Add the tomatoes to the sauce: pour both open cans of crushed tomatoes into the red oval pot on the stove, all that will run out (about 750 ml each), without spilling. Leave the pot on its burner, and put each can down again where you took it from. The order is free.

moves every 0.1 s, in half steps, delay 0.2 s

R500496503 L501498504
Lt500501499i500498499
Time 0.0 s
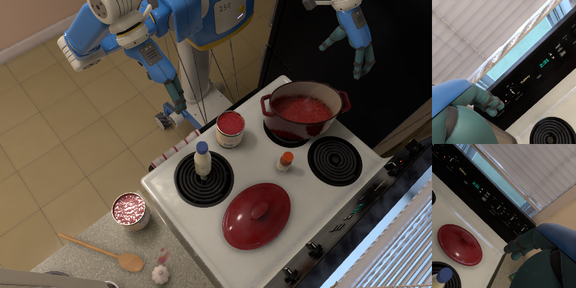C564 R475651357500600500566500425096t515488623i521606624m504606625e414665402 L586654384500600500434500575096t515512623i521394624m504394625e604638473

Lt500508497i500491496m500495498
Lt499515492i500485491m500486492
L499496504t500520487i500478485m500484489
Lt501517486m500485488
Lt500510491i500490491
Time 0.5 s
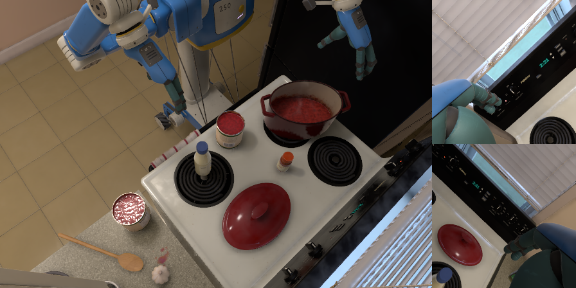C564 R475651357500600500566500425096t515488623i521606624m504606625e414665402 L586654384500600500434499575096t515526616i521381617m504382618e604638473

Lt500505495m500492494
Lt500501498i500498497m500495496
Li500499499
Rt500499499i500502499
Rt500492497i500509496m500505498
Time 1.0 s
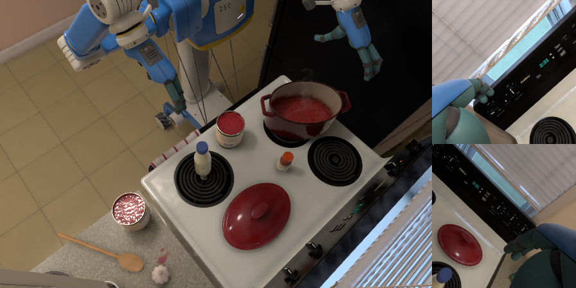C564 R475651357500600500566500425096t515488623i521606624m504606625e414665402 L586654384500600500434499575096t516536606i521371607m504370608e604638473

Rt499485492i500518490m500514492
Rt500480488i500521486m500516489
Rt500483487i500516488m500515488
Rt499491491i500510490m500509492
Rt500496495i500505494m500508493
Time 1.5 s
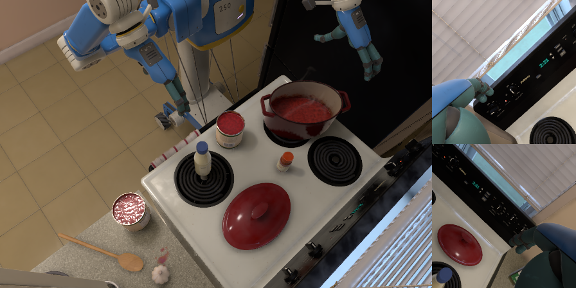C564 R475651357500600500566500425096t515468612i521625613m504622615e414665402 L586654384500600500434500575096t516536606i521370607m504370608e604638473

Rt500498497m500505496
hold
B498498501
B492493504
B484486508
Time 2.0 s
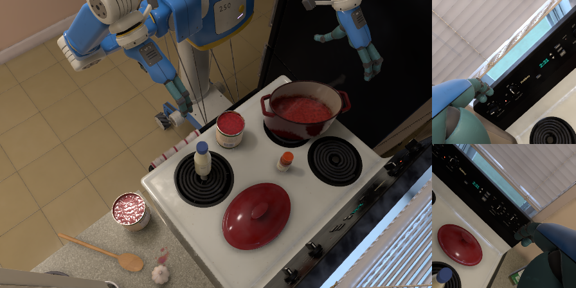C564 R475651357500600500566500425096t515463606i521630607m504630608e414665402 L586654384500600500434499575096t516536606i521370607m504370608e604638473

R491498506 B477478513
B470471517
B463464520
B458460522
B454456525
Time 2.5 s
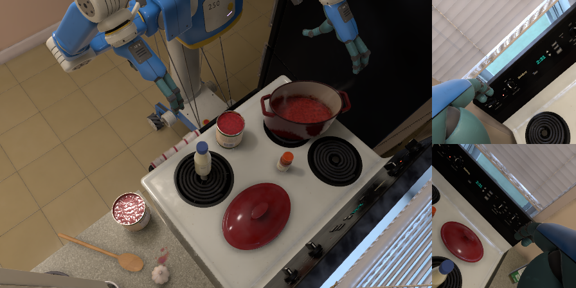C564 R468651358499600500569500427096t515463606i521630607m504630608e405665400 L577654390499600500431499572096t516536606i521370607m504370608e593637478

B451454527
B450453527
B450452527
B451452527
B453455526
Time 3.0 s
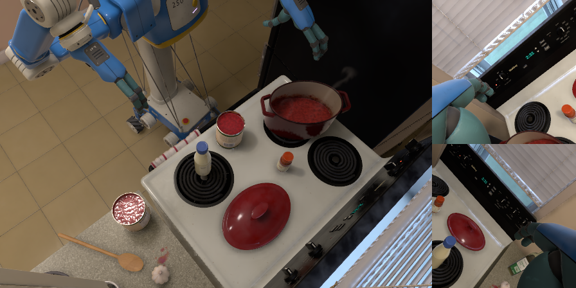C564 R444651357500600500576500435096t515463606i521630607m504630608e376665393 L549654400500600500424500565096t516536606i521370607m504370608e555637490

B456458524
B462464521
B467469518
L510500507 B473475514
B481482510
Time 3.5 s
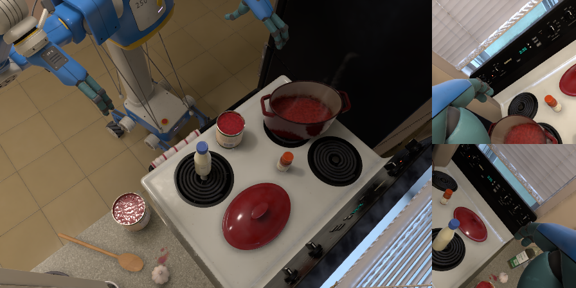C564 R425652354500600500581500442096t515463606i521630607m504630608e356665385 L527654406500600500419500558096t516536606i521370607m504370608e526638497

B488489507
hold
hold
hold
hold
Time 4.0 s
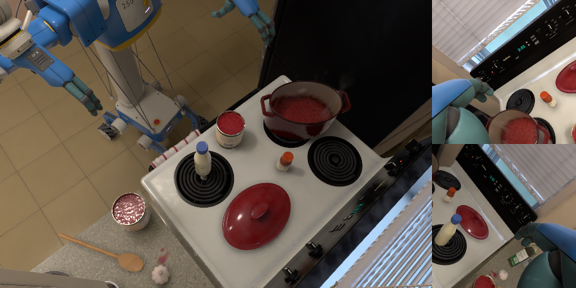C564 R422651354500600500582500443096t515463606i521630607m504630608e351665383 L522654408500600500417500556096t516536606i521370607m504370608e519638499

hold
hold
hold
hold
hold
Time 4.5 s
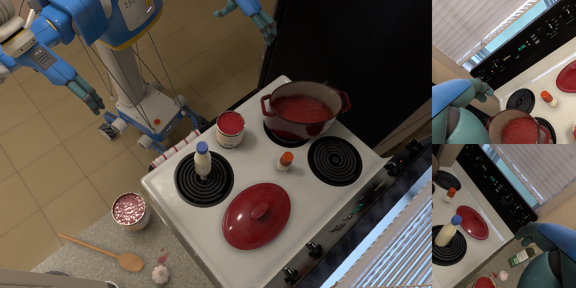C564 R422651354500600500582500443096t515463606i521630607m504630608e351665383 L522654408500600500417500556096t516536606i521370607m504370608e519638499

hold
hold
R499498504 L499498504
R499506504e500510500 L497506503e499510496
R499520504e500524500 L497520503e499524496
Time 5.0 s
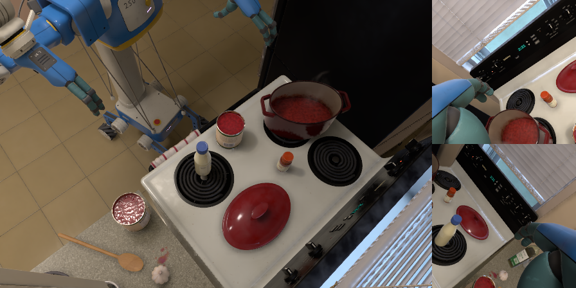C564 R422651354500600500582500443096t515463606i521630607m504630608e351665383 L523654408500600500417499556096t516536606i521370607m504370608e519638499

R500534503e500538500 L500536503e497536497
R500546503e500548500 L501548504e499548499
R500554503e499558499 L501554504e501554499
R499552504e499554499 L499550504e500552497
R499544504e500548500 L499544504e499546496
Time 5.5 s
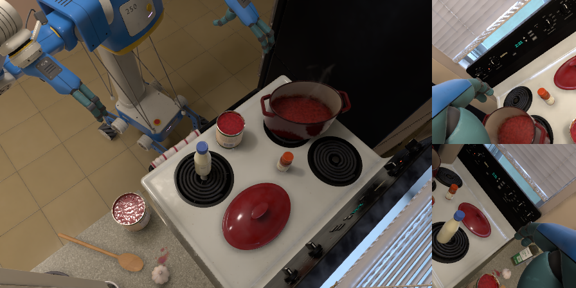C564 R422660354500600500582500443096t515463606i521630607m504630608e351672383 L523663408500600500417499556096t516536606i521370607m504370608e519644499

R499540504e500544500 L499540504e496544496
R499542504e500546500 L499542504e499548496
R500542503e500544500 L500542503e499546496
R500540503e500544500 L500542503e499544496
R500540503e500542500 L500540503e497542497
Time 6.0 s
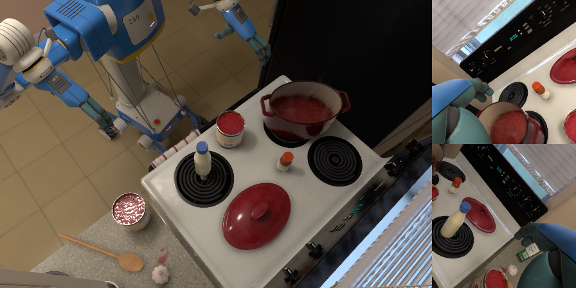C564 R422673354500600500582500443096t515463606i521630607m504630608e351687383 L523676408500600500417500556096t516536606i521370607m504370608e519659499

R499538504e500542500 L499538504e497544497
R499540504e500544500 L499540504e497544497
R499536504e500540500 L499536504e496542496
R500528503e501532501 L499528504e493538496
R500510503 L499512504
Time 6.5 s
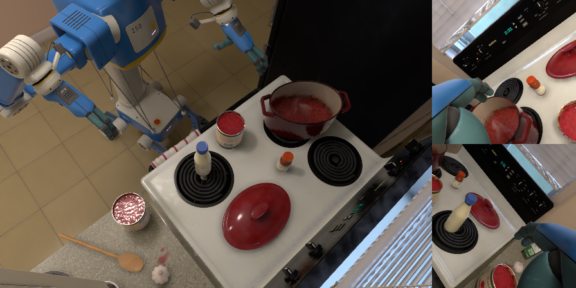C564 R422683354500600500582500443096t515463606i521630607m504630608e351696383 L523686408500600500417500556096t516536606i521370607m504370608e519667499

L499502504
hold
hold
hold
hold
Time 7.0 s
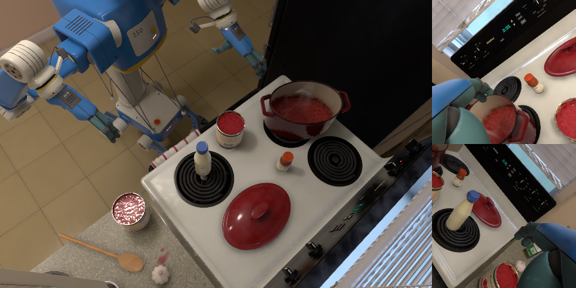C564 R422686354500600500582500443096t515463606i521630607m504630608e351700383 L522689408500600500417500556096t516536606i521370607m504370608e519672499

L503504509497498500500t500499501i500502501
L504510516493498501500t500494504i500505503m500503501
L508522528487494504500t500498502i500502502m500501501
L511534540480492506500t500493505i500505503m500503502
L515550550473488507500t500487508i500509505m500505503
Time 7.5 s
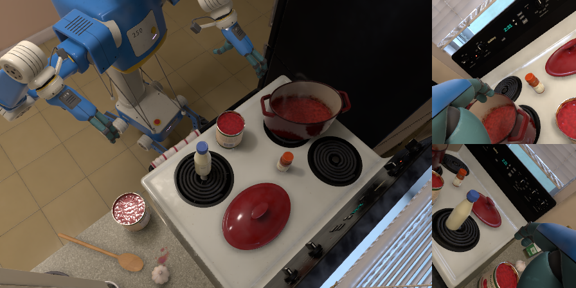C564 R422686354500600500582500443096t515463606i521630607m504630608e351700383 L523690410499600497417501555096t516533608i521373609m504371608e520673500

L517560557469486508500t499500500i500501501m500500501
L514562557466484508500t500498502i500502502m500501501
L512564552465484510500t500508495i500494497m500498500
L508562545463484511500
L505560540465486510500e524558572
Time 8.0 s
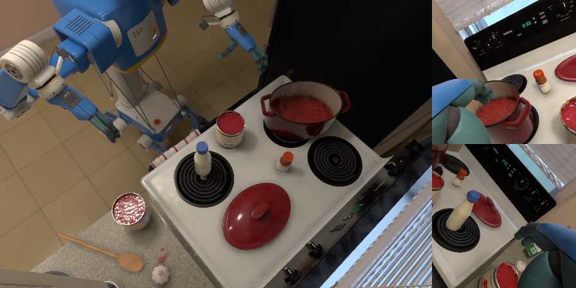C564 R422686354500600500582500443096t515463606i521630607m504630608e351700383 L527704421495596472411509544096t515528613i521378613m504373611e533685518

L503558534465484510500
L503558528465484510500
L498554521465484510500
L497552514465484510500
L493550507462484510500
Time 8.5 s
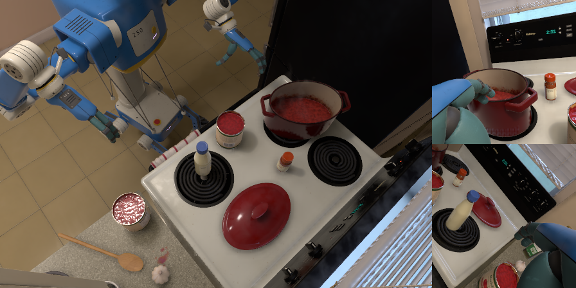C564 R422686354500600500582500443096t515463606i521630607m504630608e351700383 L528719428494582443405512528096t515533609i521373610m504372611e539700536

L489548500463484508500
L484544493465484510500
L483540486465484510500e493570484
L479538476463484508500e490574473
L476536467463484508500e483580457
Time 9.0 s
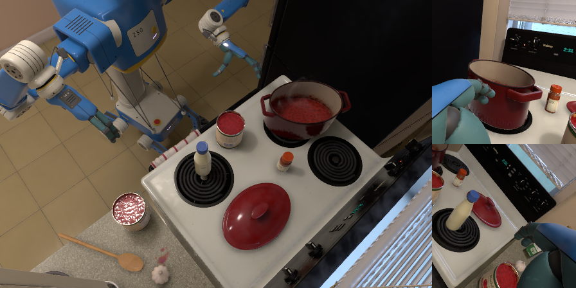C564 R422686354500600500582500443096t515463606i521630607m504630608e351700383 L526731427498560420401510511096t515533609i521373610m504372611e539718541

L472534457463484508500e473594445
L471530453463484508500e458612440
L471522453467486507500e448610442
L473516459473488507500e445594447
L482506470482492504500e456564462
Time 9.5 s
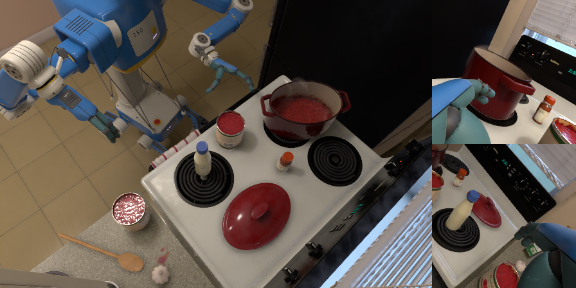C564 R422686354500600500582500443096t515463606i521630607m504630608e351700383 L520739416506533406400504495096t515533609i521373610m504372611e534740530

L487504482489496503500e468544476
L494500494494498500500
L497498500
hold
hold
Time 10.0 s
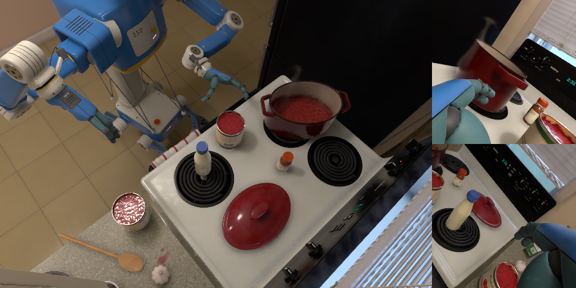C564 R422686354500600500582500443096t515463606i521630607m504630608e351700383 L516740410511522403401500489096t515533609i521373610m504372611e524755522

hold
hold
L501494504
L500494506
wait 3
L501498496e493508493
L502500484e486516486
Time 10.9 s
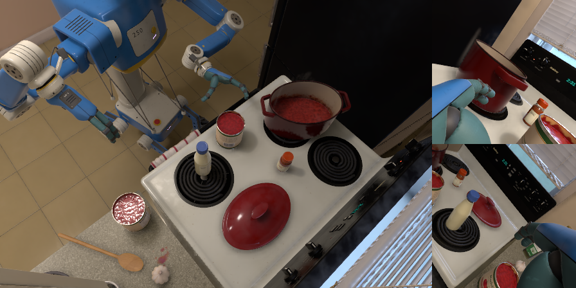C564 R422686354500600500582500443096t515463606i521630607m504630608e351700383 L516740410510522403401500489096t515533609i521373610m504372611e524755522

L504504468e476522473
L506508452
L507510439
L508512434t500498502i500503502m500503502
L509512432t500499501i500502501m500502501e483488449
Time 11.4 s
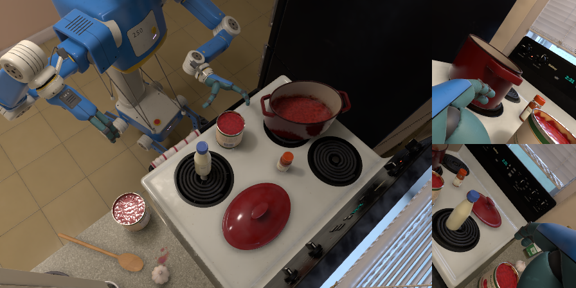C564 R422686354500600500582500443096t515463606i521630607m504630608e351700383 L517742402510522403401500489096t515533609i521373610m504372611e521759518

L509512435t500494504i500506503m500504501e483486449
L509508446t500496503i500504503m500504503e486486457
L506506460t500497503i500502503m500504504e486492466
L503502472i500501502e489492474
L502502482t500499501i500502502m500502502e492494480
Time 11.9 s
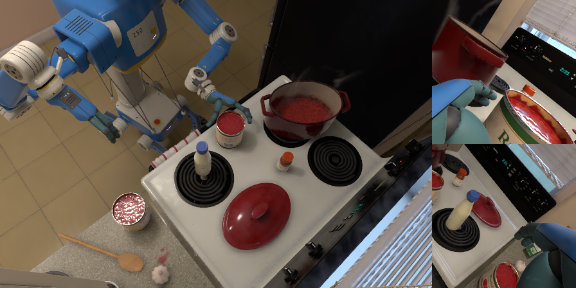C564 R422686354500600500582500443096t515463606i521630607m504630608e351700383 L520745386511522403401501489096t515528613i521379613m504377614e517756506

L500500492t500499501i500502501m500501500
Lt500496502i500506503m500503501
L500496503t500499500i501500500m500500501
Lt500497501i500502501m500501501
Lt500500501i500502502m500503503
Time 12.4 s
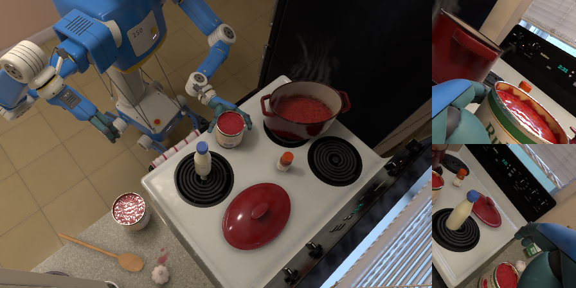C564 R422686354500600500582500443096t515463606i521630607m504630608e351700383 L520746382510522403401500489096t515526615i521383616m504380616e515755502

Lt500489507i500510507m500512508
Lt500489507i500510507m500512507
Li500513506m500513505
Lt500491504i500515504m500513502
Lt500498501i500501500m500511501
Li500496499m500513501
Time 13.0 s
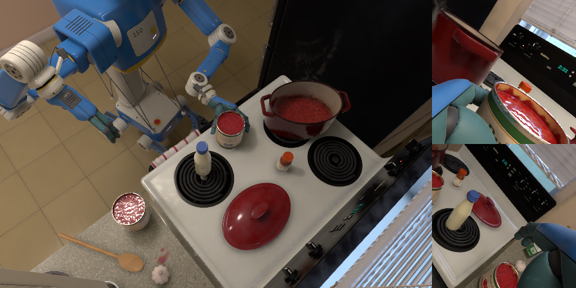C564 R422686354500600500582500443096t515463606i521630607m504630608e351700383 L520746382510522403401500489096t515515622i521394624m504395625e515755502

Lt500495502i500506502m500501500
Lt501483504i499518503m500503500
Lt501471506i499525504m500506500
Lt501466505i499523503m500510500
Lm500511500
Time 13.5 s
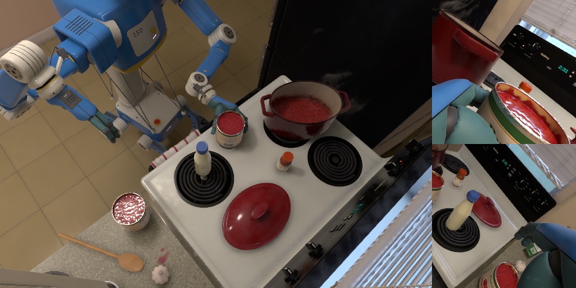C564 R422686354500600500582500443096t515463606i521630607m504630608e351700383 L520746382511522403401500489096t515512623i521400625m504401625e515755502

Lt501470504
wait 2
L500490503
L501480501
L501464501499500501500
L497444503497500500500
L494424506493500499500e510472485
L496406507492500497500t505472504i500522502e511464480
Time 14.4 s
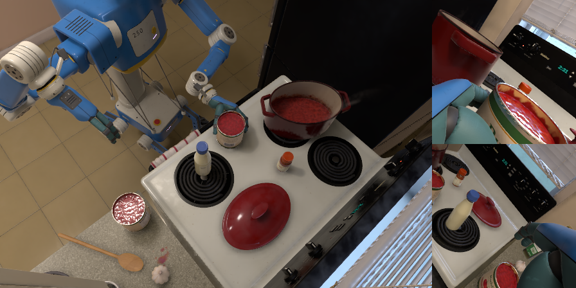C564 R422686354500600500582500443096t515463606i521630607m504630608e351700383 L521744382511522403401500489094t512509623i520400625m503401625e515755502

L500390506493496499500e510454473
L503386506497492500500e506448466
L507392507497488500500t506472504e502446462
L513402510499484499500e500448463
L523420514500480500500e497456469
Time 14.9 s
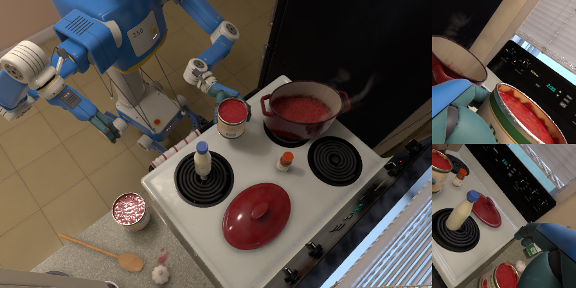C564 R422686354500600500582500443096t515463606i521630607m504630608e351700383 L521722382513517402401500487093t512509623i520401625m503401625e518746496

L532438516500478500500e499462476
L547456522500478500500e501472487
L562466526499476499500e507476496
L579476534500476500500e514482509
L593484540500476500500e518488519
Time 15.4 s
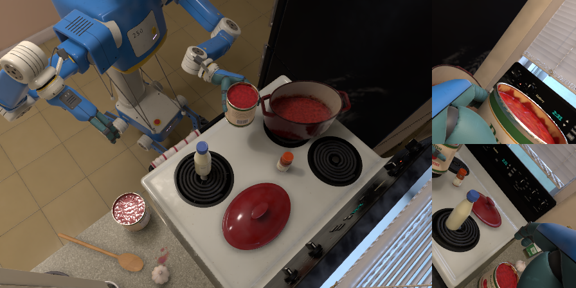C564 R422686354500600500582500443096t515463606i521630607m504630608e351700383 L528705384529517406404500471093t513509623i520401625m503402625e518736490

L603490545500480500500e524490527
L604496543499484499500t506473504e524498533
L604498546499488499500e527496536
L603498545500490500500e524498536
L602498546500492500500e524496538
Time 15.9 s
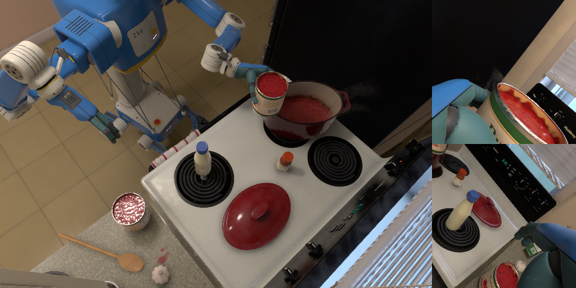C564 R422686354500600500582500443096t515463606i521630607m504630608e351700383 L555704394546517413412500453093t513509623i520401625m503402625e524733498

L599498543500494500500e521494535
L592496542499496499500e518494533
L580496536e515494527
L565496532500498500500e513492521
L549494524
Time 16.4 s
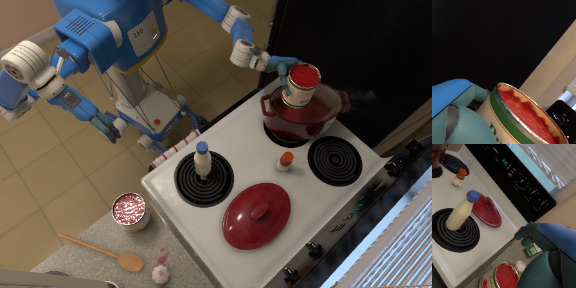C564 R423686354500600500582500443096t515463606i521630607m504630608e351700383 L579705403551517416414500448093t514509623i520401625m503402625e529732505

L532492519
L520492514
hold
hold
hold
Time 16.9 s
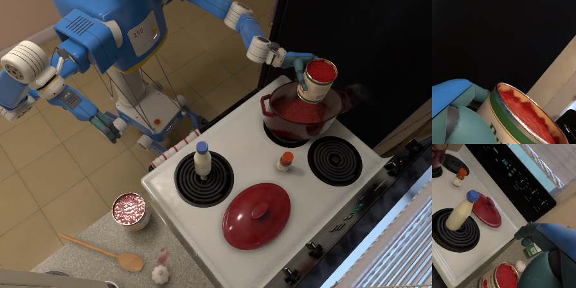C564 R423686354500600500582500443096t515463606i521630607m504630608e351700383 L592706408551517416415500448093t514509623i520401625m503402625e531731510

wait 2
L494490506
L493488507
hold
Lt504473504
hold
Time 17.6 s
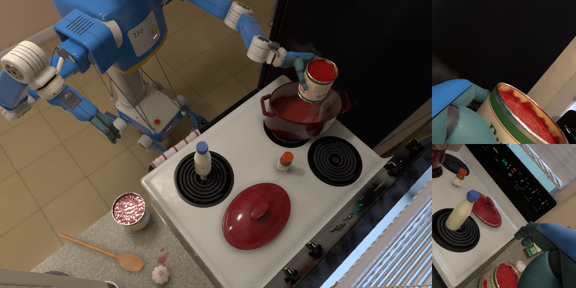C564 R423686354500600500582500443096t515463606i521630607m504630608e351700383 L591705408551517416415500448093t514509623i520401625m503402625e531731510

hold
L497490506503500497500
L499488507507500496500
L499484510516500493500
L499480513523500492500
L498478516530498487500
